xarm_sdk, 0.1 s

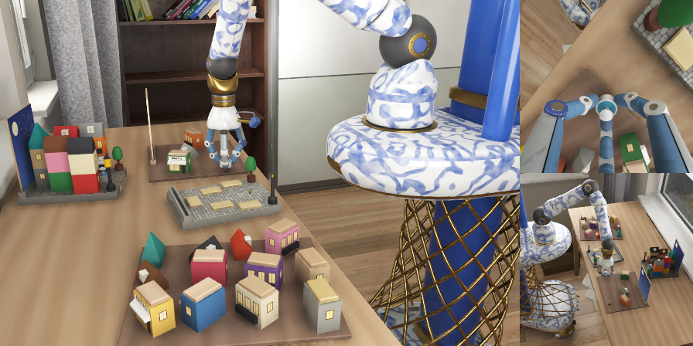R 394 -262 39, 0 0 -100, 96 26 0, 26, tips 0 -21 147, 18 11 146, -18 11 146. Base. Camera 617 835 447, -26 -89 -37, -96 28 -1
arm.set_servo_cartesian([394.4, -261.6, 39.3, -179.8, 0.2, 105.4])
arm.set_gripper_position(157)
arm.move_thumb(0.0, -20.9, 146.6)
arm.move_index(18.3, 10.6, 146.1)
arm.move_middle(-18.4, 10.5, 146.1)
base.move(0.0, 0.0, 0.0)

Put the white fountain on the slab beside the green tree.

arm.set_servo_cartesian([391.7, -237.3, 78.9, -179.8, 0.3, 106.6])
arm.set_gripper_position(67)
arm.move_thumb(0.0, -16.2, 145.0)
arm.move_index(12.8, 6.9, 144.1)
arm.move_middle(-14.0, 8.4, 144.7)
base.move(0.2, 0.0, 0.0)
